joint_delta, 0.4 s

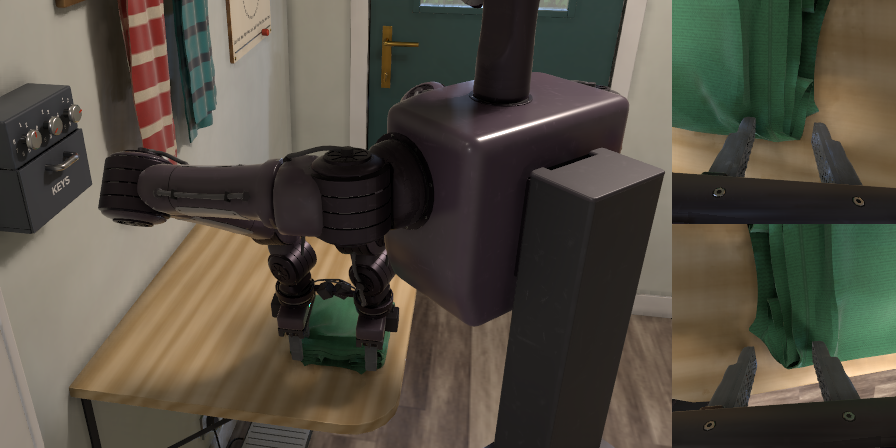R joints 82 -9 -120 104 -73 -19 159, 271 29 36, 13 -12 -98, 70 -69 18, 48. L joints 85 41 -123 116 -48 -22 23, 373 127 37, 12 -13 -98, -70 69 -18, 49. Torso joints 814. Base. Camera -540 665 861, 73 -50 -47, -56 -83 0

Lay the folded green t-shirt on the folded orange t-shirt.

R497499497497502498498500 L496502497498508496494502 B500500500
